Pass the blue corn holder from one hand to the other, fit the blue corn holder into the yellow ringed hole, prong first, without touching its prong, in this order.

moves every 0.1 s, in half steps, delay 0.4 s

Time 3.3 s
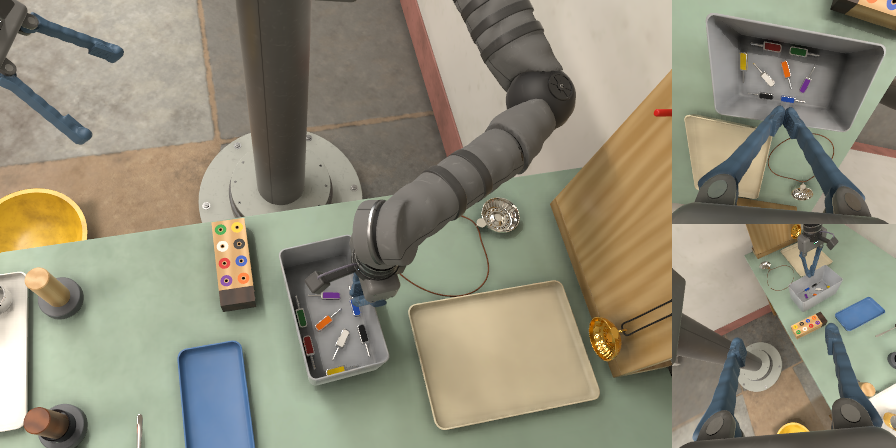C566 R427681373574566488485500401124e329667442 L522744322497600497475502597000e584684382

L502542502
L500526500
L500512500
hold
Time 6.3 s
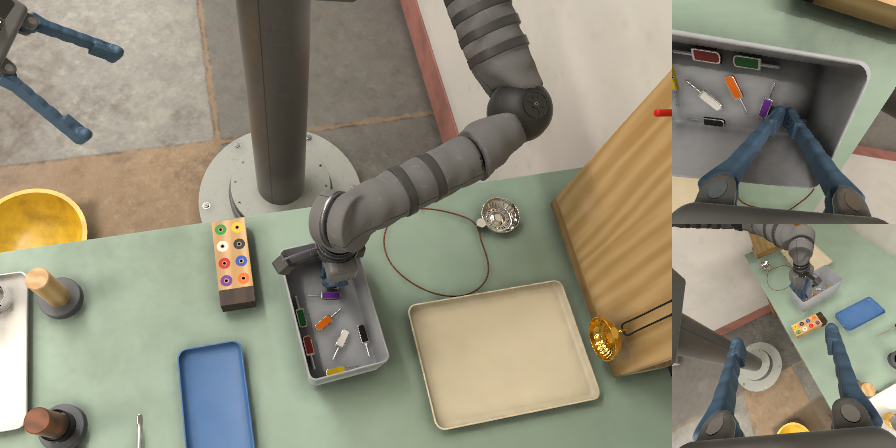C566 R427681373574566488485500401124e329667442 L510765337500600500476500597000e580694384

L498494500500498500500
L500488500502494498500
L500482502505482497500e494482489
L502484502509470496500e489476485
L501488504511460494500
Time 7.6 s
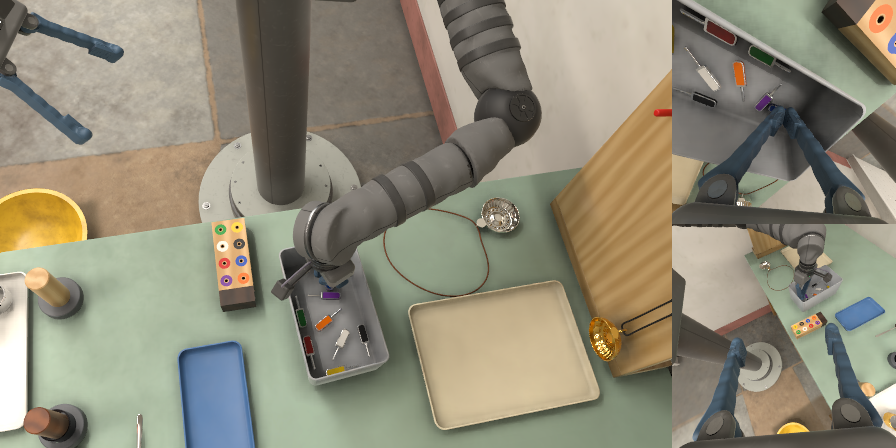C566 R427681373574566488485500401124e329667442 L508762337504599511441494580000e573691379

L499500504512454492500
L501500506512454492500
L501500506512454492500
L499500506514454493500
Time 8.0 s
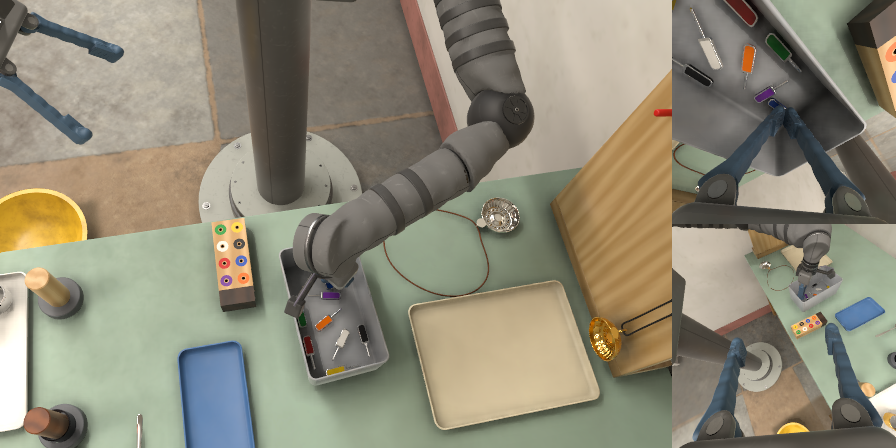C566 R427681373574566488485500401124e329667442 L508761338504598519423491564000e571691378

L499500504514454493500
L499500506512454492500
L499502506512454492500
L499502506512454492500
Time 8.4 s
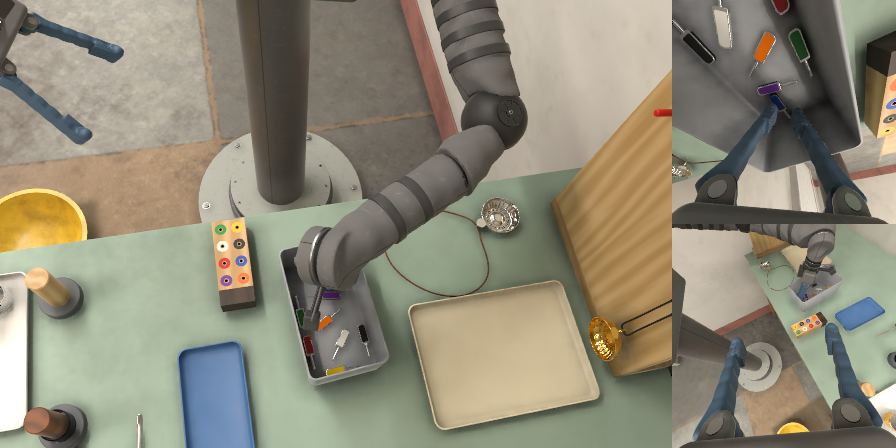C566 R427681373574566488485500401124e329667442 L508761339502596527407491537022e569692378

L499502504511454494500
L499502504512456492500
L501502504511458494500
L499502504511464494500
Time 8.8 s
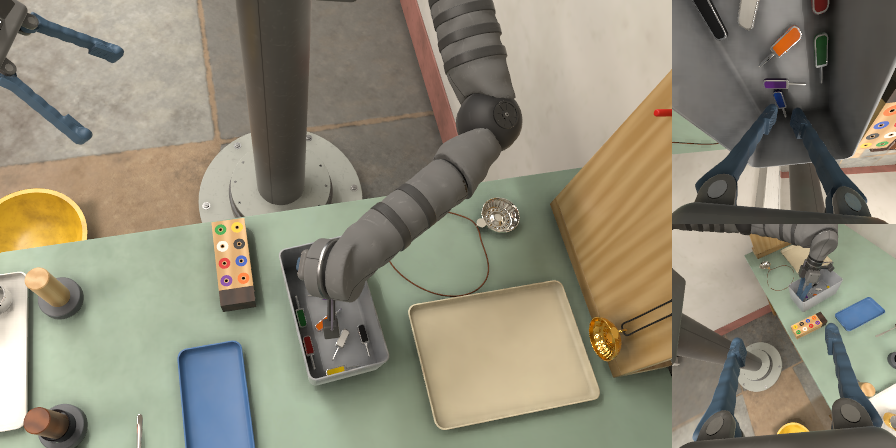C566 R427681373574566488485500401124e329667442 L508761340498594534401494510022e567694378

L500500502507474495500
L500500500505486497500
L500500500
L500500500500498500500
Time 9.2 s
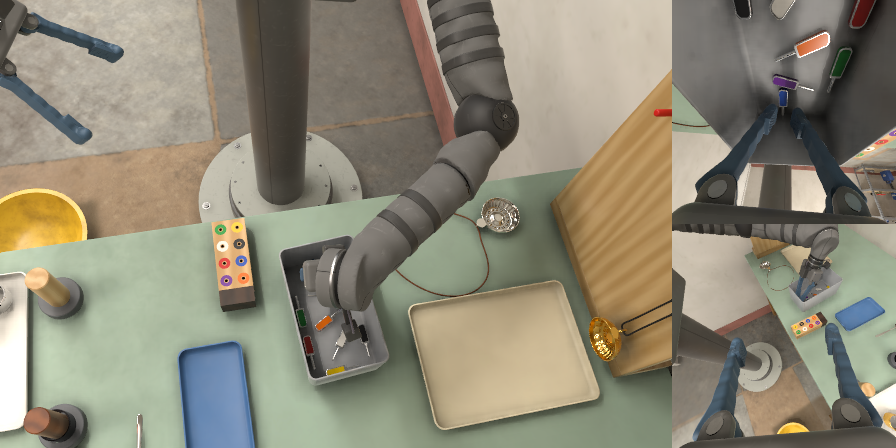C566 R427681373574566488485500401124e329667442 L508762341492591540401498484022e567696379

hold
hold
hold
L500502500
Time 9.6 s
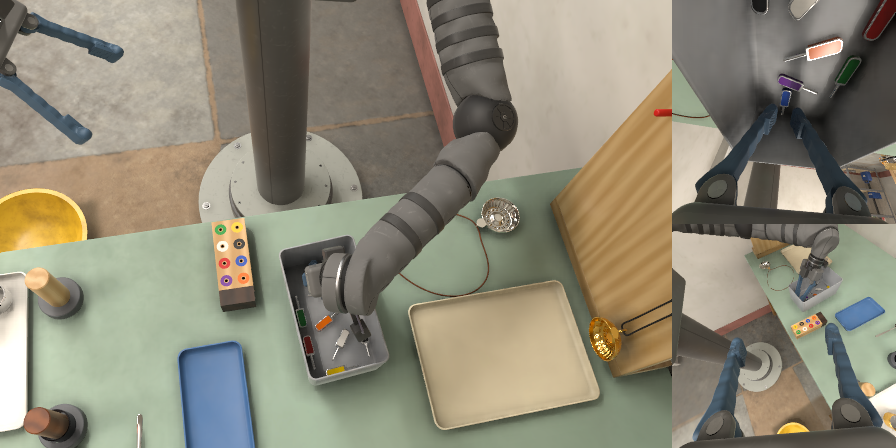C566 R427681373574566488485500401124e329667442 L508762341489590541403500475022e567697379

L500504500500498500500
L502508500
L502510500
L502512500
L500512500
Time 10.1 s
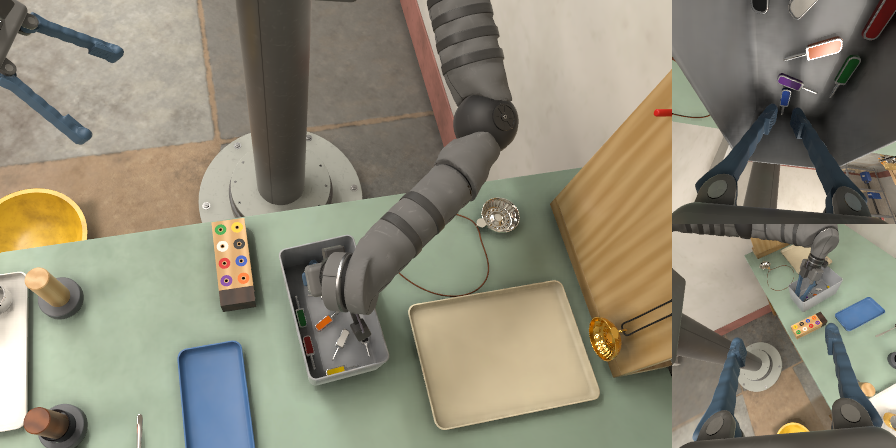C566 R427681373574566488485500401124e329667442 L508762341489591541403500475022e567697379

L498512500
L500512500
L500512500
L500510500
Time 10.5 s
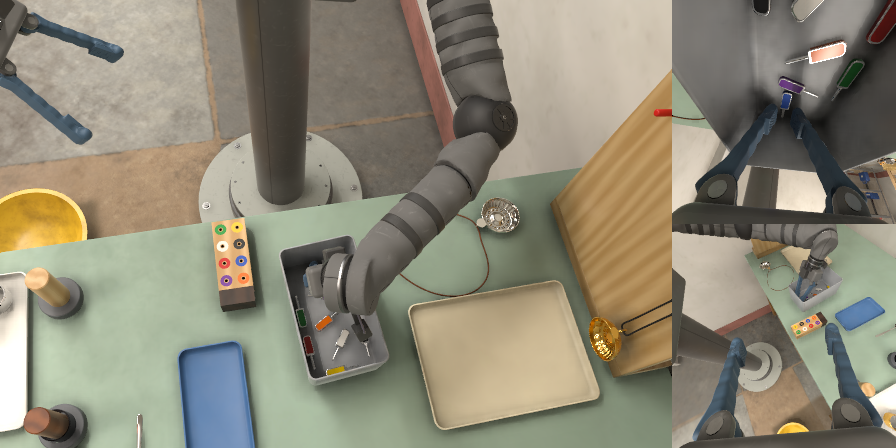C566 R427681373574566488485500401124e329667442 L508763341489591541403500474022e567698380

L500500500500500500490
hold
hold
hold
hold
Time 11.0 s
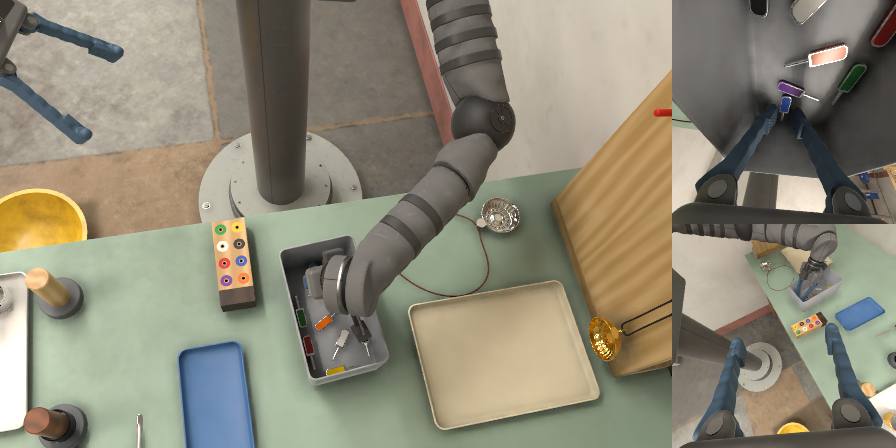C566 R427681373574566488485500401124e329667442 L508765341489591541403500474022e566699380

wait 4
R502502498504504501460 L500492500
R505504495508508500460 L500482500
R510506490516514499460 L500460500
R513510484522520501500 L500442500
R518512481529526500500 L500426500
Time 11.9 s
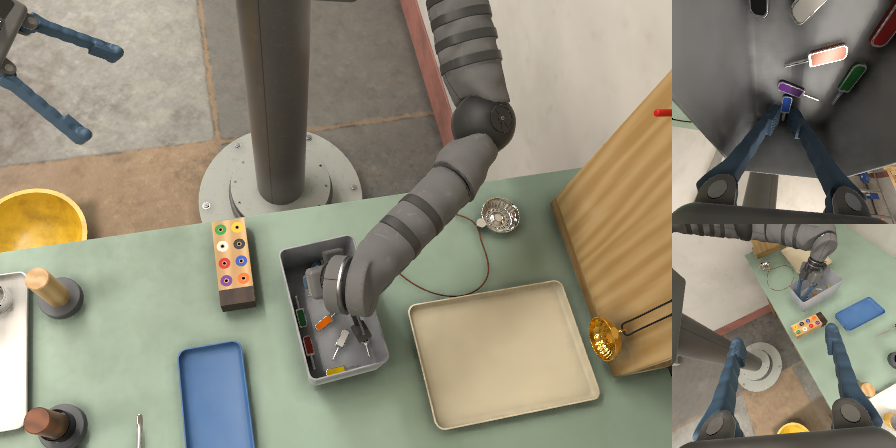C566 R427681373574566488485500401124e329667442 L508765341489591541403500474013e566699380

R521514480533532501460 L500416500
R521514478536534501460 L500412500500500500500
R521514476536534501460 L498410502496504501500
R521514476536534501460 L491422502487512501500
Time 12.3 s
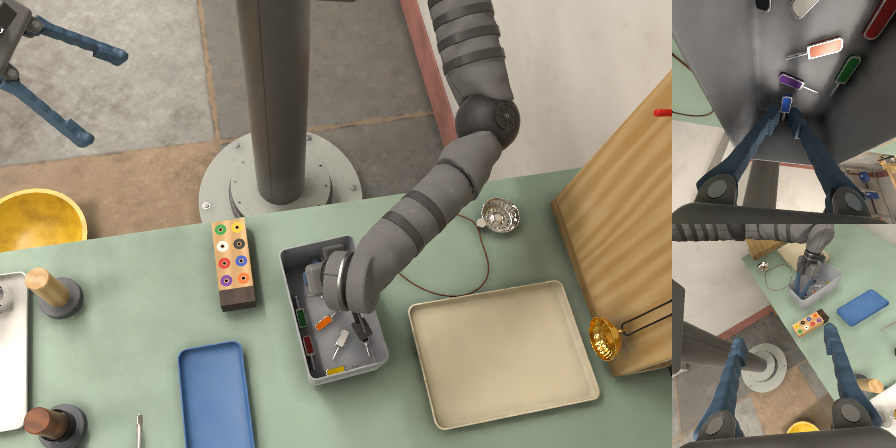C566 R428682372573567488478507403110e330669439 L508759341489591541403500474013e568696379

R521516478536532501475 L485436503479524504500
R521514478535534501500 L479454502473530503500
R521516478535534501500 L477468501469534504500e515476499
R523514478535534501500 L475478503469534504500
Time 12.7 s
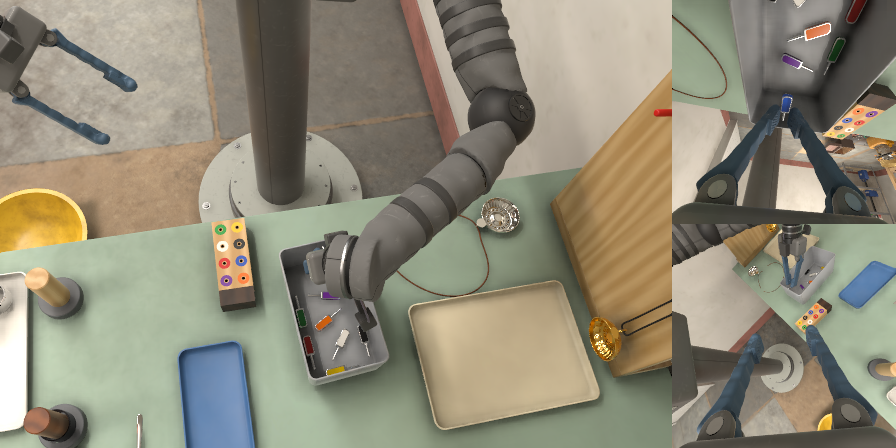C566 R431684368571569489462524410068e333673431 L508747341489591540403500474013e571689377

R523516478537532499500 L475484503468534506500
R521514478537534499500 L475486501468534506500
R521516478536534501500 L477486501468534506500
R521514478535534501500 L477486503468534506500
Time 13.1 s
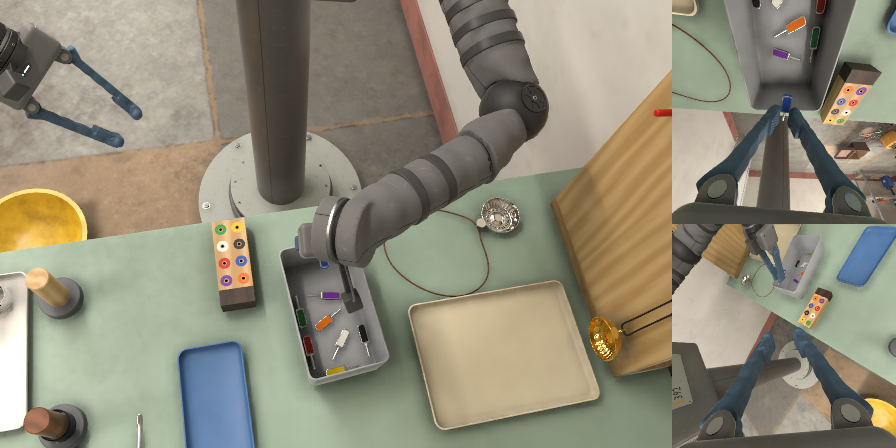C566 R435687364568572490444543429030e337676423 L505736341493596528401495489013e573683376

R521514478536532501500 L475486503468534506500
R523514478535532501500 L475486503468534506500
R523514478536534501500 L473486503466534505500
R523516478535534501500 L475484503466534505500e517492506
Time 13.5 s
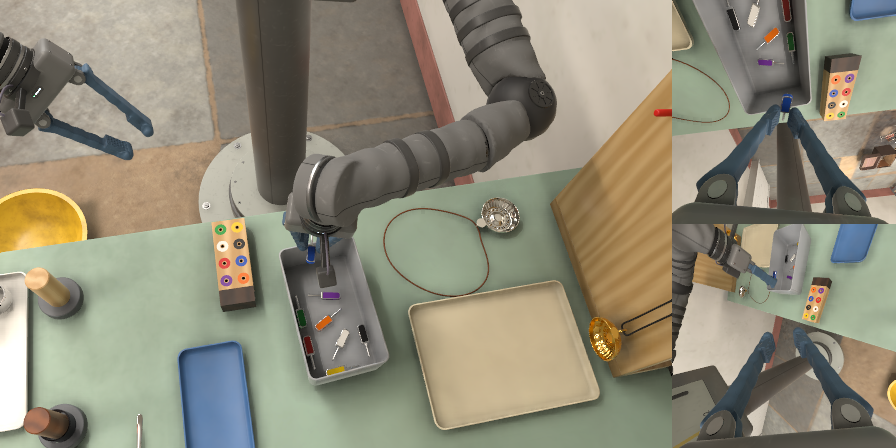C566 R439689360567574493433556452030e341678416 L501733342494599510401493511013e576682377

R521514478536534501500 L475484503466532505500e519484506
R521514480535534501500 L475484503468532506500
R521514478535534501500 L475484503468534506500
R523516478535534499500 L475484503468534506500
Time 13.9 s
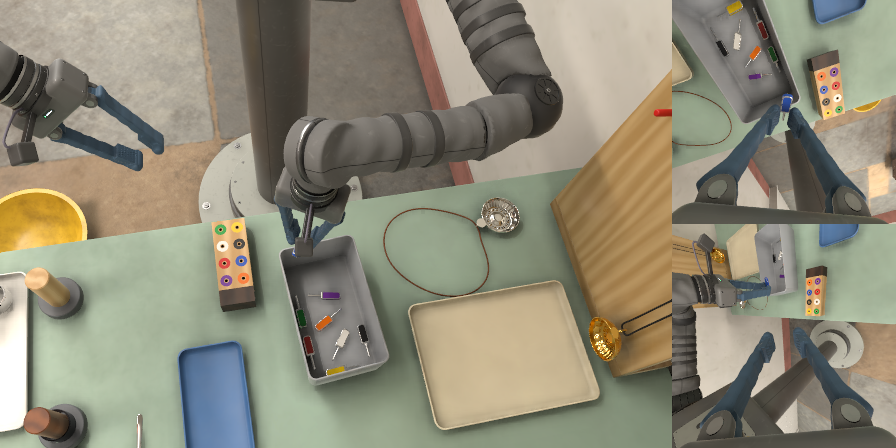C566 R443692357565576496425563478030e345679410 L496731342491599493405494532013e578682378

R523516478537532499500 L475484503466534505500
R523514478537532499500 L473484505466534505500
R521514478536532501500 L473484505466534505500
R521514478536534501500 L473484505468534506500
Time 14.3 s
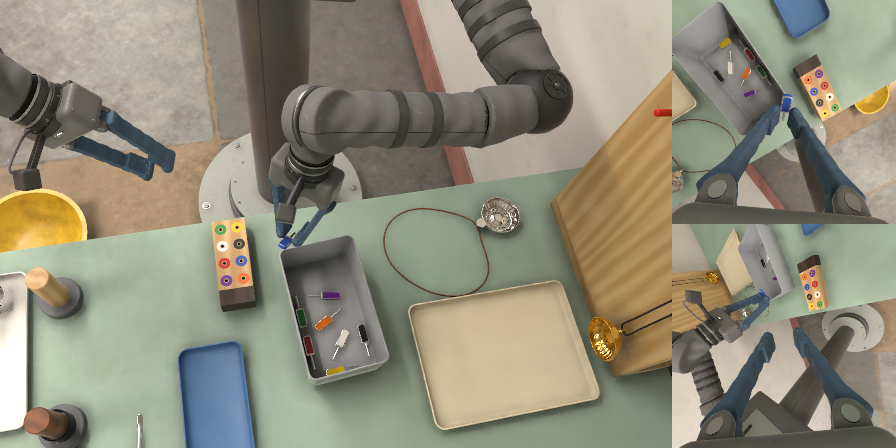C566 R446694353564577499423564507030e349681404 L492728343486596476413500550013e581680379

R523516478536534501500 L473484505469534504500
R525516479535534501500 L474484505469534504500
R529518479535534501496 L475484503466534505500
R533520478535534501500 L475484503468532506500
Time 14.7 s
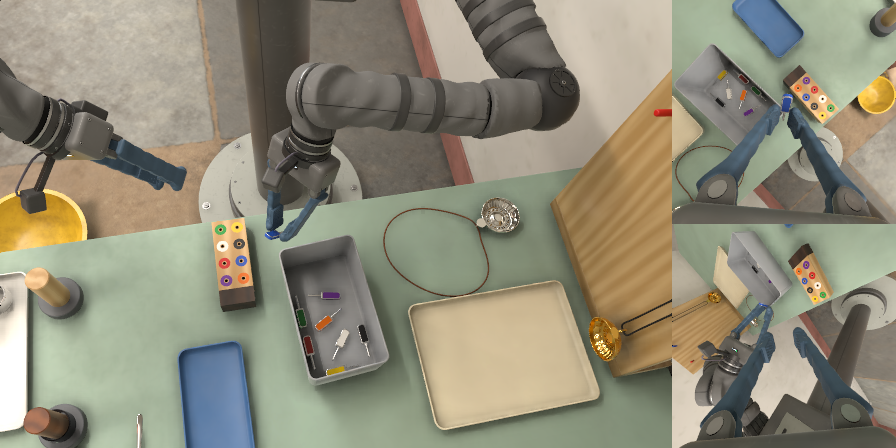C566 R450696350564576503427560531030e354683399 L488726343478590463423508564013e584681381

R539524479535532501500 L477486503473528505500e521500515
R548532483531528500500 L483490505479522504500e519486508
R557540489527524499500 L489492504485516503500e516478503
R562544495516516499500 L493496503e510484502
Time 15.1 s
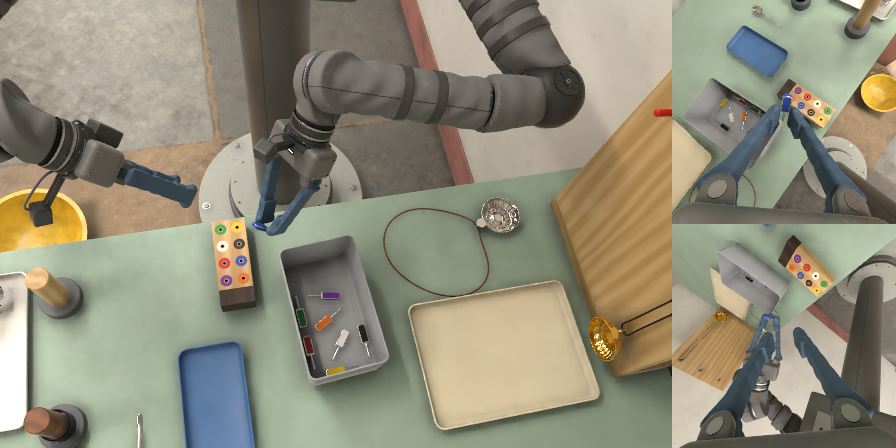C566 R454699346565576507436549560030e359685395 L483723344467580451439521576013e587682383

R559540500
R547532502
R532522503
hold
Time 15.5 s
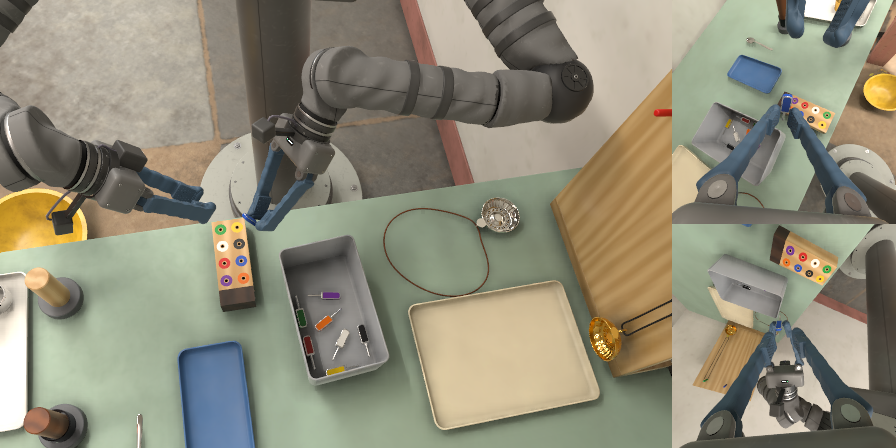C566 R462704343566574510448535578026e365689391 L480721344458572445450531580013e591681385

hold
hold
hold
R502504500502500502500
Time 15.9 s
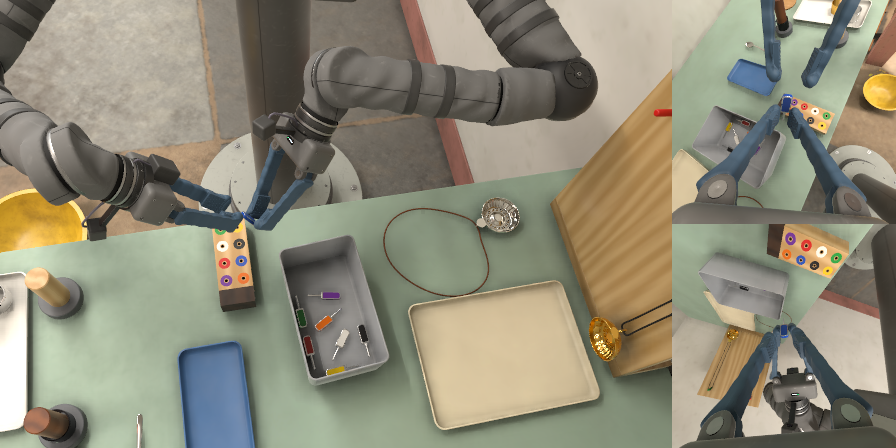C566 R470710343567574511451532581026e371693389 L480721344456571445451532581013e591680385

R506508501501498504500
R512514500503498505500
R516520501501498504500
R518522504
R518522504
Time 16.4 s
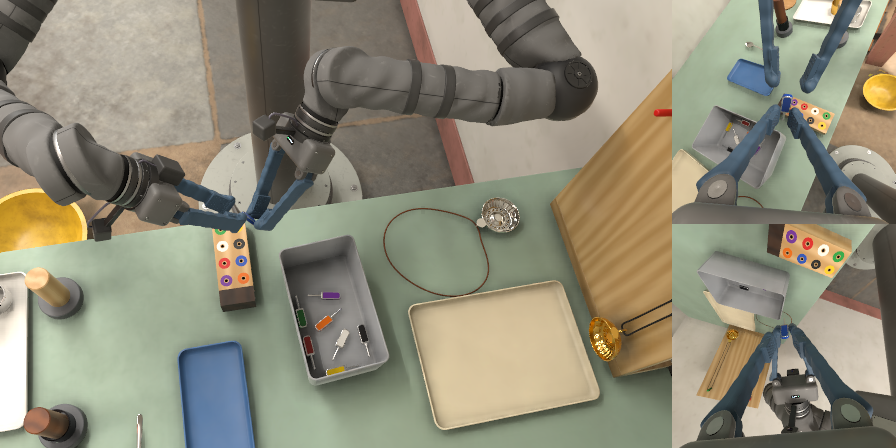C566 R471711343566574511451532581026e371693389 L480721344456571445451532581013e591680385

R516516503 L500500500498500500500
R512512502
hold
hold
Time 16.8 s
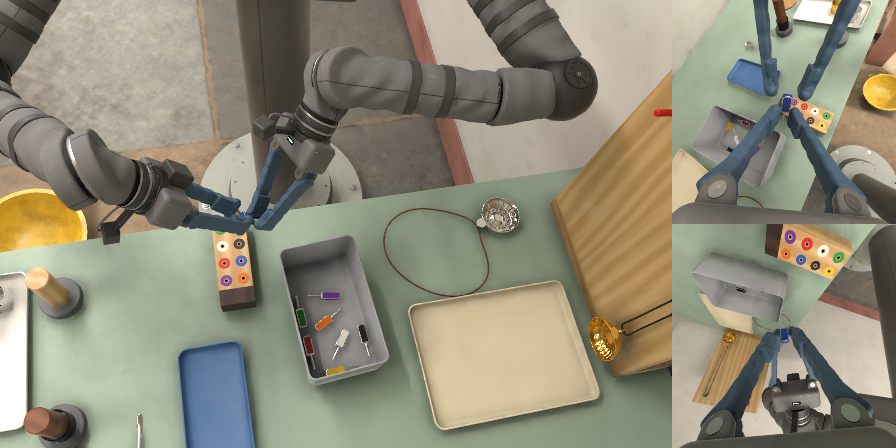C566 R473714343564575512449530581026e373694388 L480721344456571445451532581013e591680385

hold
R500500500502500500474
hold
hold
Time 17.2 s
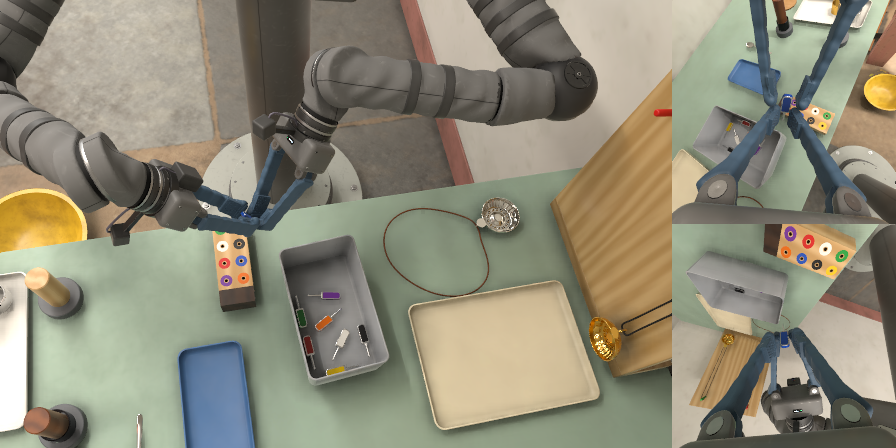C566 R476716344564576512449530581026e375695388 L480721344456571445451533581013e591680385

hold
hold
hold
hold
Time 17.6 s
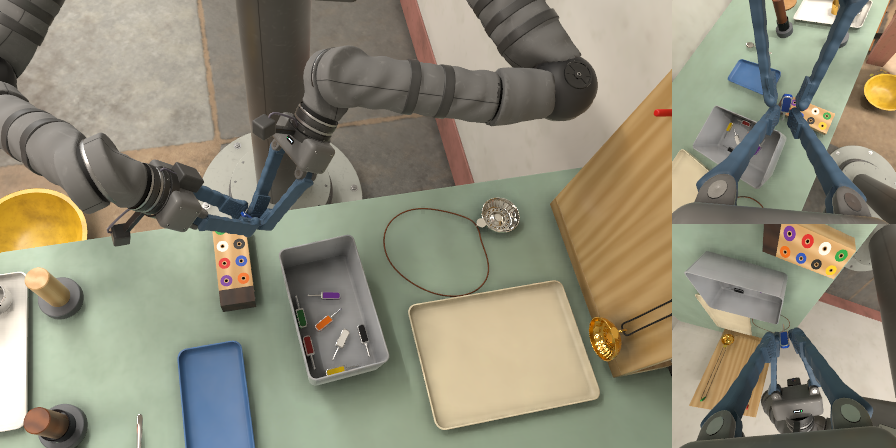C566 R476716344564576513449530581022e375695388 L480721344456571445451533581013e591680385

hold
hold
hold
L500500500500500500527
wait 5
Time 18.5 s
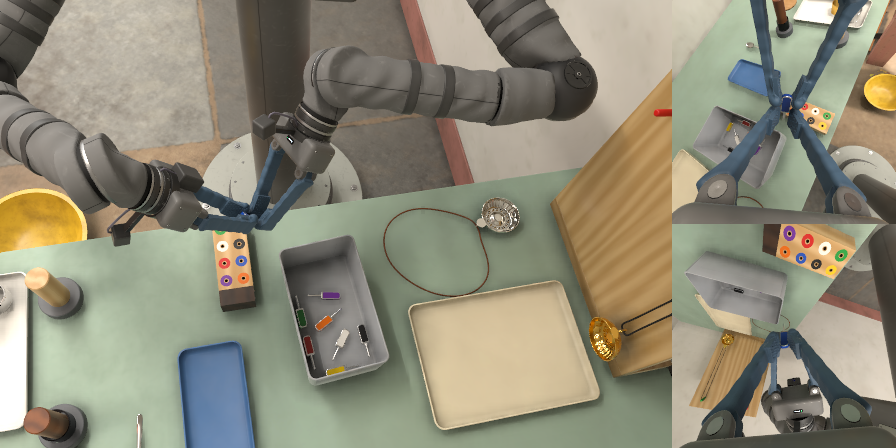C566 R476716344564576513449530581012e375695388 L480721344456571445451533581013e591680385

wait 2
L504498503
L509498506
R500502502500502502500 L521496515
R497506504501504506500 L537494526
R494514511502508511500 L550490537
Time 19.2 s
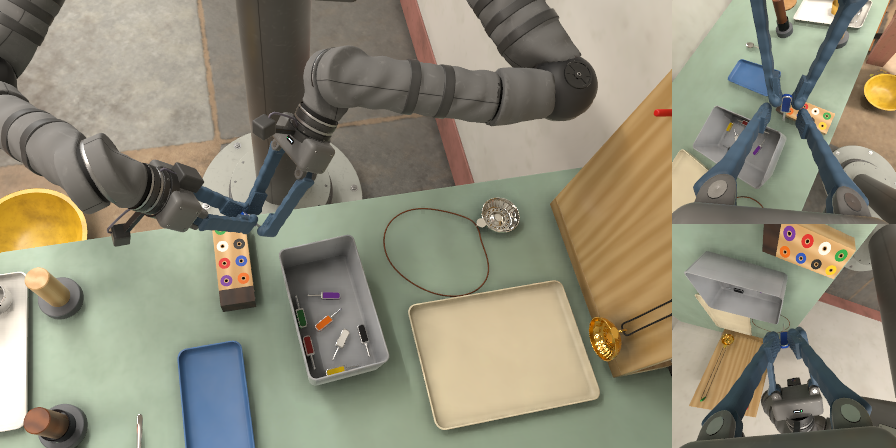C566 R476716344564576513449530581012e375695388 L480721344456571445451533581040e591680385

R488524518505516517500 L557488542
R485534525505522526500 L549490539
R481542531506526530500 L539494529
R479544532507528534500 L523496517
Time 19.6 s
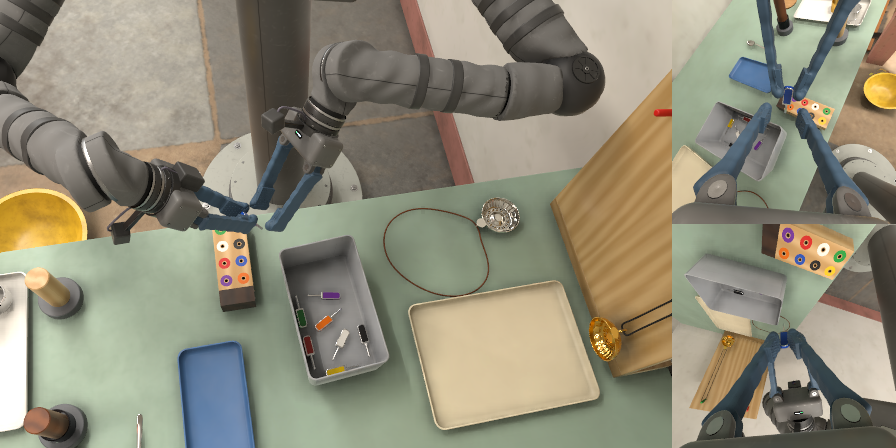C566 R475717344563577512450529582012e375695388 L484720347456571444451533581040e594680387

R477546534509530535500
R476546536509530537500 L504500503
R478550536509530537500 L502500500
R479556534508528532500
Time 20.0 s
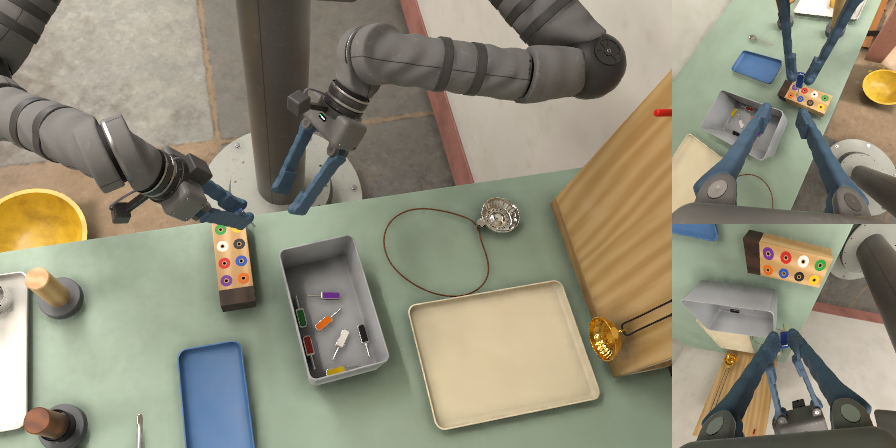C566 R473723348553585507457520588012e373694388 L492718353456571444451533581040e603678394

R482564529506524528500
R488566520504516519500
R494562511
R497550504
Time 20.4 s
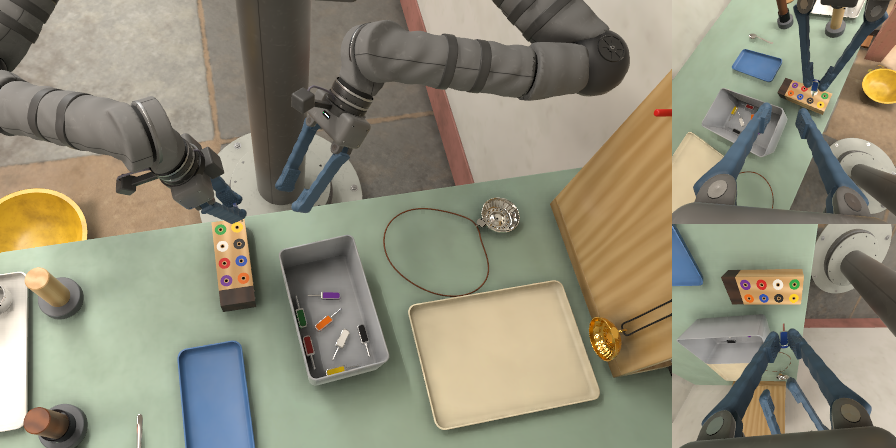C566 R469730354537593503469509595012e373692387 L492718354456571445451533581040e604678395

R498534502
R500522500
hold
hold
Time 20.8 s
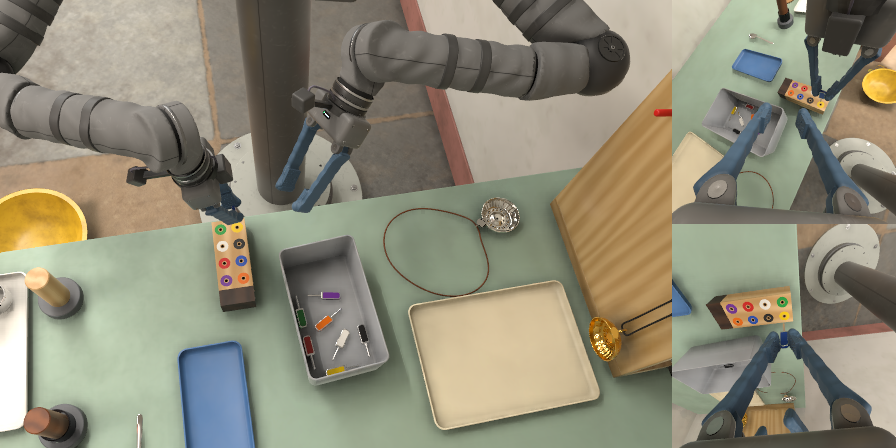C566 R467741358525597503479503598012e375694387 L493718354456571445451533581040e604678395

hold
hold
R500500500
R500504502
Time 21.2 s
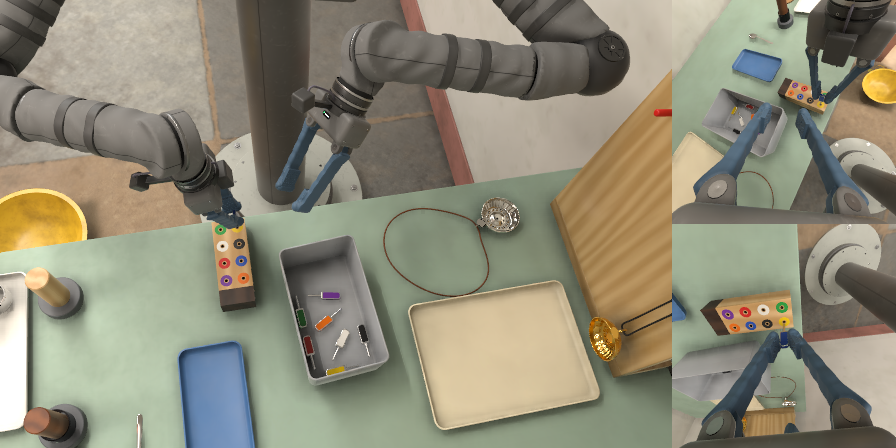C566 R467745358525597503479503598012e375696388 L492718354456571445451533581040e604678395

R498508502
R498512502
R498514500
R500514500
R500514500
R500514500
R500514500
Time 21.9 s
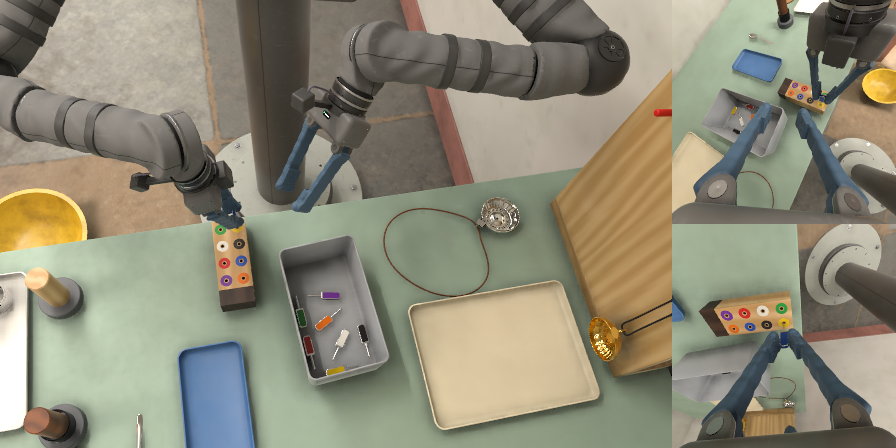C566 R467746358525597503479503598012e375697389 L492718354456571445451533581040e604678395

R500514500
R500514500
R500516500
R500516500
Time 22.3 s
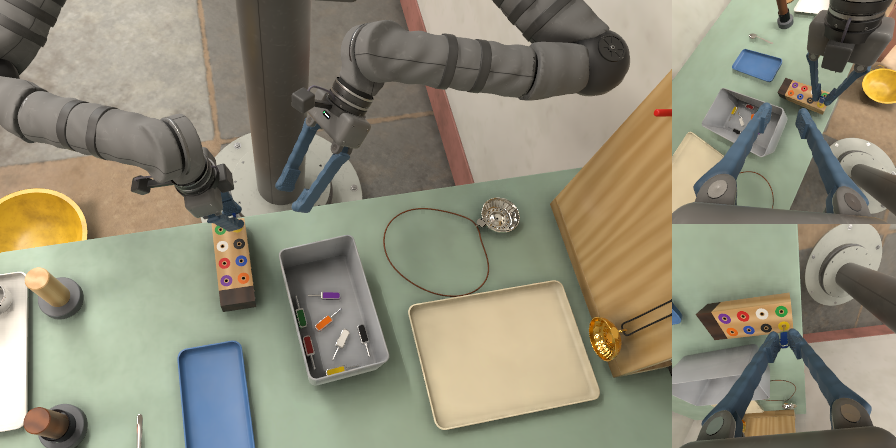C566 R467748358525597503479503598012e375698390 L492718354456571445451533581040e604678395

R500516500
R500514500
R500512500
R500510500
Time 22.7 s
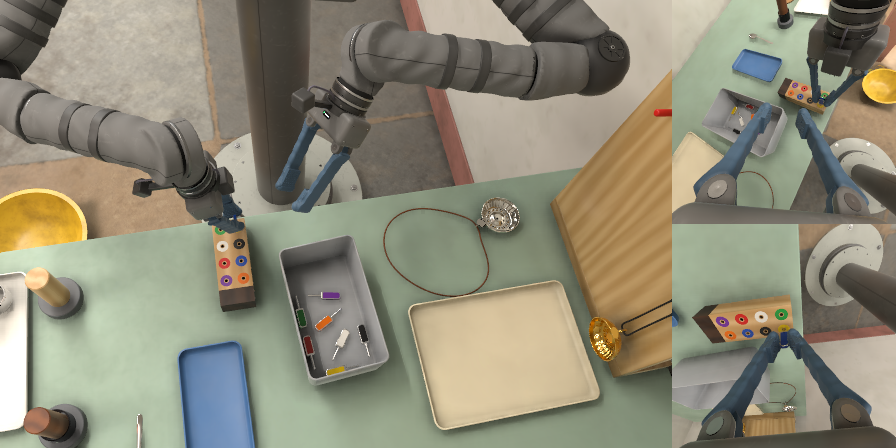C566 R467751358525597503479503598012e375699390 L492718354456571445451533581040e604678395

R500500500
hold
hold
hold
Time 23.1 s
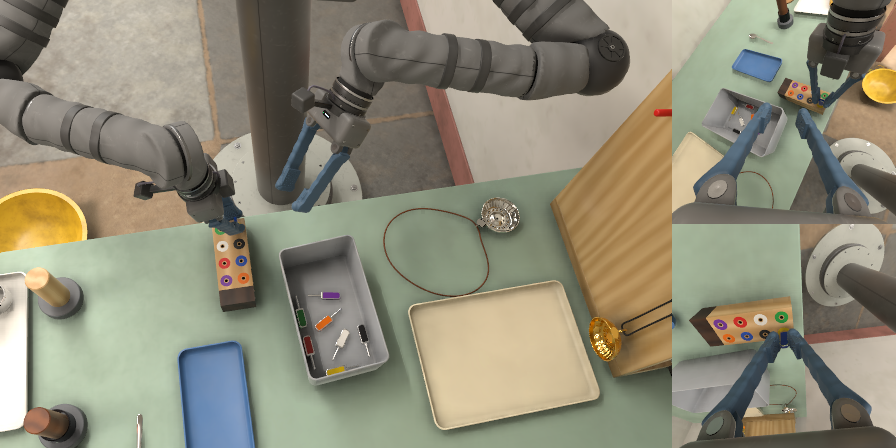C566 R467753358525597503479503598012e375700391 L492718354456571445451533581040e604678395

hold
hold
R500500500500500500532
hold
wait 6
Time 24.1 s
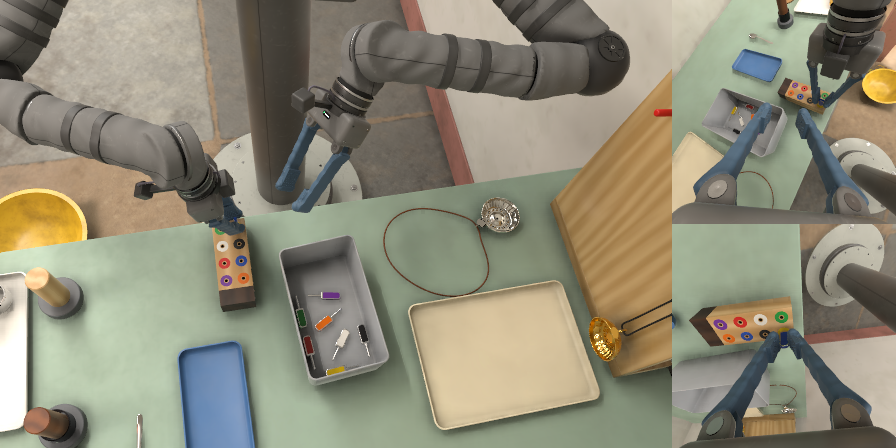C566 R467753358525597503479503598017e375700391 L493718354456571445451533581040e604678395

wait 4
R500498500
R498492500
R498482500
R496466499
R489448504
R478430518
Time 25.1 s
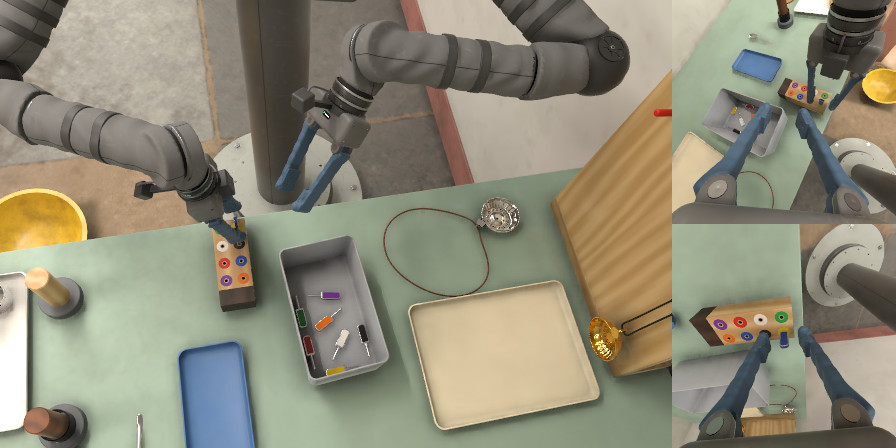C566 R467753358525597503479503598044e375700391 L492718354456571445451533581040e604678395

R466418534
R460418545502500500500
R460428543
R468448534
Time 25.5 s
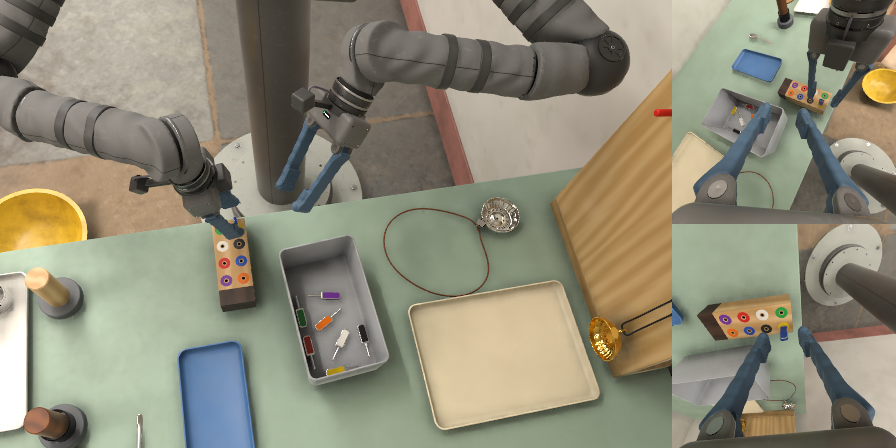C566 R466747358525597502479503598044e374698390 L493718354456571445451533581040e604678395

R479468522
R489484512
hold
hold
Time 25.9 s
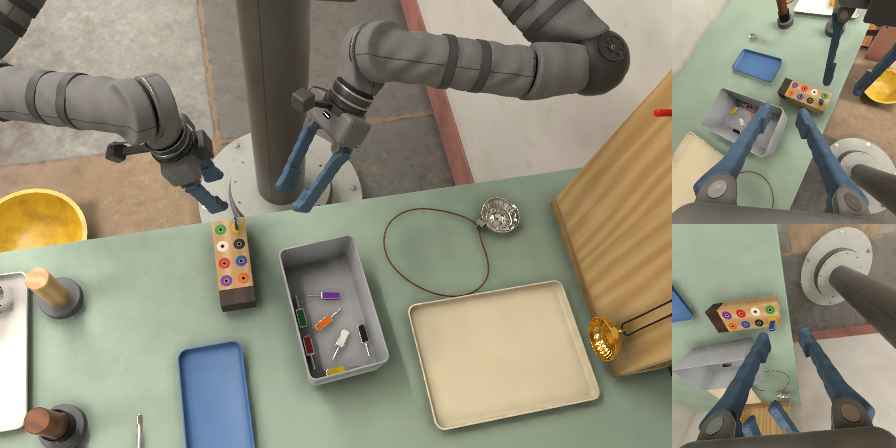C566 R459733365525597502479503598044e367691391 L492718354456571445451533581040e604678395

hold
hold
hold
hold
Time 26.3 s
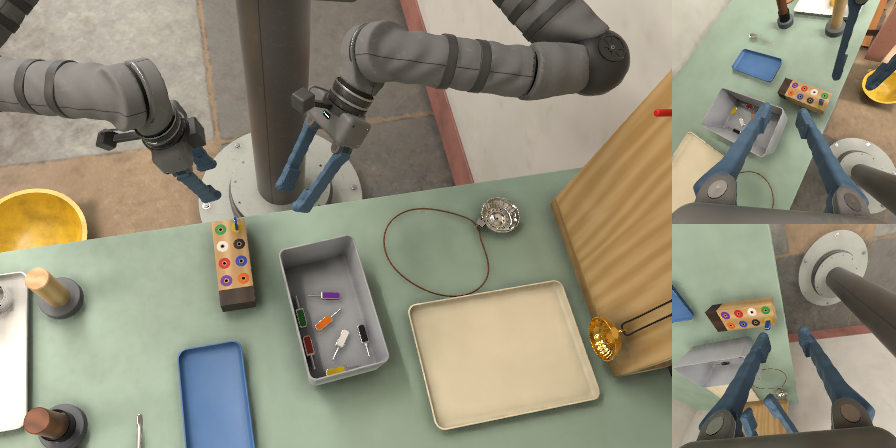C566 R457730367525597503479503598044e365689392 L493718354456571445451533581040e604678395

hold
hold
hold
hold
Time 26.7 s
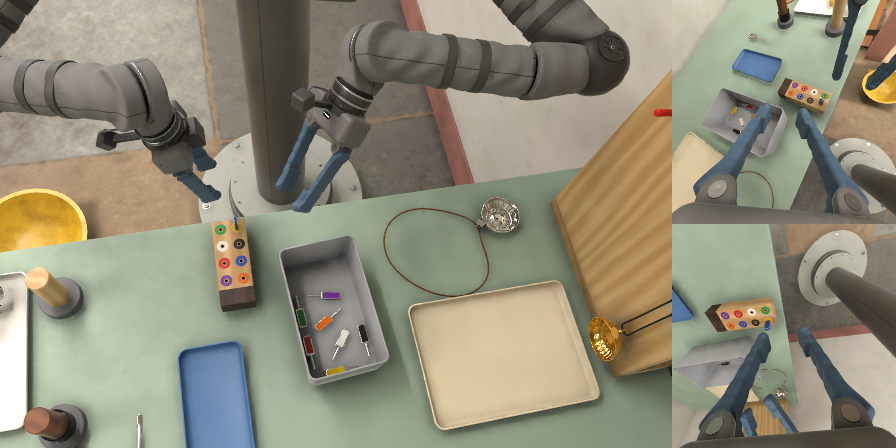C566 R457730367525597503479502598044e365689392 L492718354456571445451533581040e604678395

hold
hold
hold
hold
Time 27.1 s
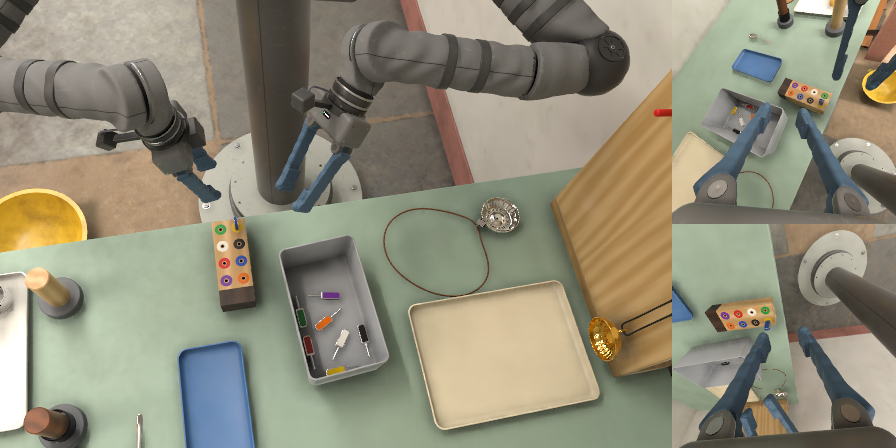C566 R457730367525597503479502598044e365689392 L492718354456571445451533581040e604678395

done
